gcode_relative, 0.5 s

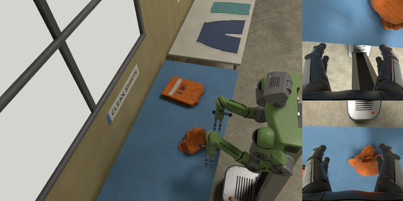R 349 -161 1019, 1 0 -100, 0 100 0, 126, tips 18 -74 147, 18 74 147, -18 74 147, -18 -74 147. L 358 142 1020, 1 0 -100, 0 -100 0, 126, tips 18 74 147, 18 -74 147, -18 -74 147, -18 74 147. Base. Camera 281 1030 2710, 30 -58 -76, -94 -31 -13

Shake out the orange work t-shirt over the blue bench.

T1 G91 G1 X2.3 Y0.0 Z-0.8
T2 G91 G1 X2.3 Y0.0 Z-0.8
M100 (base) 0.8 0.0 0.0
